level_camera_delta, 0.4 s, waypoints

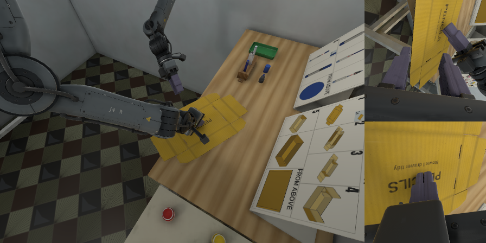R 52 618 392, 40 78 48, 52 -62 58, 0. L -38 578 534, 38 57 -73, 27 -82 -50, 45. Base. Camera 1445, -3 84 54, 100 4 0

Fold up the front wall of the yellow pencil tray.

R529503506498474499505 L464514449500500500500 B500500500
